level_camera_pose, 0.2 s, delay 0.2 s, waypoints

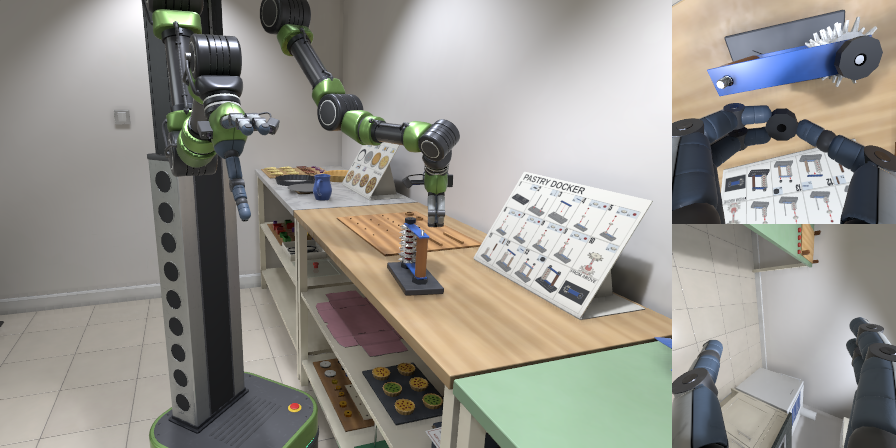R -125 108 674, 40 45 -80, 21 -89 -40, 126, tips 0 -75 146, 12 74 147, -12 74 147. L 259 325 1182, 3 100 -2, 14 2 99, 21, tips 0 19 129, 12 -20 131, -12 -19 130. Base. Camera 482, 0 26 96, 100 -1 0
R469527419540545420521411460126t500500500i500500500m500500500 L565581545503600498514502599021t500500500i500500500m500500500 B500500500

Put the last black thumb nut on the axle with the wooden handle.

L555578533500600500521500598007t500496498i500504499m500503499
